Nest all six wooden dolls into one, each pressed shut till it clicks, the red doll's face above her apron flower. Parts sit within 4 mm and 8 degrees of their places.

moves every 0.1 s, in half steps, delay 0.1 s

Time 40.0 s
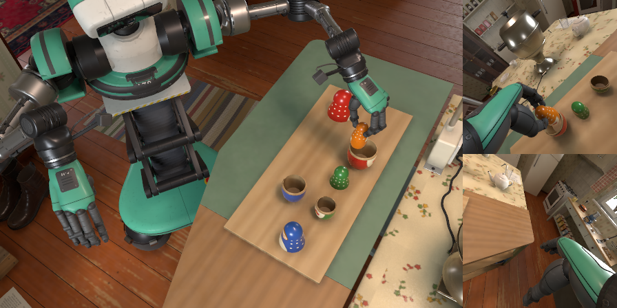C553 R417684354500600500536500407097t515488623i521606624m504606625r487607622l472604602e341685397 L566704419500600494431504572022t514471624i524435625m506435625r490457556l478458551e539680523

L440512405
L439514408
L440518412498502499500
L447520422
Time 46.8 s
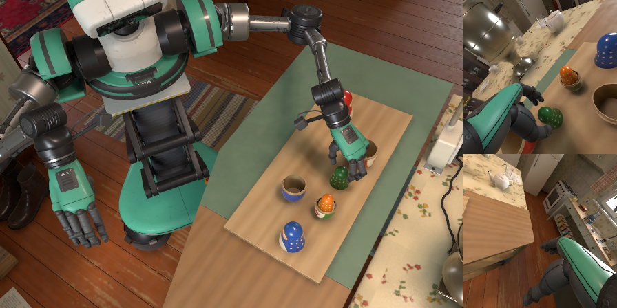C553 R417684354500600500536500407097t515488623i521606624m504606625r487607622l472604602e341685397 L557729407500600499442501581050t515486624i524421626m506420625r490460566l479461559e540692512

L500514500t500495500i500505500m500505500
L500508500t500499500i500501500m500502500
Lt500493499i499504499m500503499l500500499
Lt500499500i500501500m500502500l500501500
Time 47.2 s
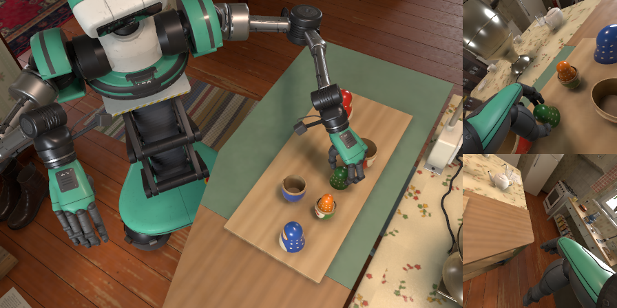C553 R417684354500600500536500407097t515488623i521606624m504606625r487607622l472604602e341685397 L557733407500600499442501581043t515483624i524425626m506424625r490460566l479461559e540692513

Lt500495499i500504499m500503499
Lt500489498i500507499m500506499r500500497l500500498
Lt500497500i500505500m500504500r500500501l500499500
Lt500503501i500499500m500503501r500500501l500500501
